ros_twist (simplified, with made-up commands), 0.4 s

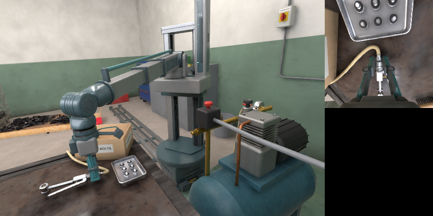R 897 117 30, 0 0 -100, 62 79 0, 19. Base. Camera 1162 543 366, -82 -49 -29, -50 86 -7

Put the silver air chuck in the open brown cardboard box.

twist: {linear: {x: 0.087, y: -0.168, z: 0.142}, angular: {x: 0.01, y: 0.01, z: 0.02}}
gripper: {position: 0.000}
cmd_vel: {linear: {x: 0.000, y: 0.000}, angular: {z: 0.000}}
